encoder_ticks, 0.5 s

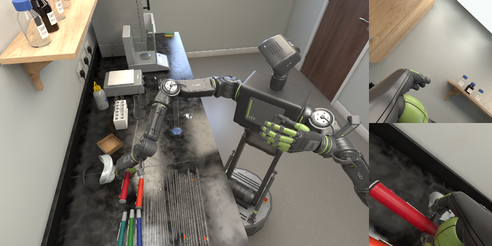R joints 103 38 -122 68 67 -68 91, 646 -390 87, 3 -4 -100, 61 -79 5, 23, tips 15 30 124, 23 67 125, 6 67 125, -10 43 56, -22 41 51. L joints 62 54 -22 126 96 -32 81, 379 88 505, -15 -99 3, -93 13 -34, 96, tips 15 11 123, 21 -104 125, 4 -105 125, -13 -106 122, -28 -103 103. Torso joints 462. Camera 938 150 989, -57 -42 -71, -59 81 0
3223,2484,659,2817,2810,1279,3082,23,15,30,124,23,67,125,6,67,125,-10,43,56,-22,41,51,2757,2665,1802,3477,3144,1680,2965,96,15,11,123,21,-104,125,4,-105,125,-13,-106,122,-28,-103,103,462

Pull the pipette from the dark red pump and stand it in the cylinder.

3306,2513,668,2867,2843,1215,3044,8,17,46,119,22,59,123,5,60,123,-10,43,56,-21,41,51,2753,2666,1803,3480,3145,1682,2963,55,15,-13,124,21,-80,126,4,-81,125,-12,-81,122,-27,-88,110,464
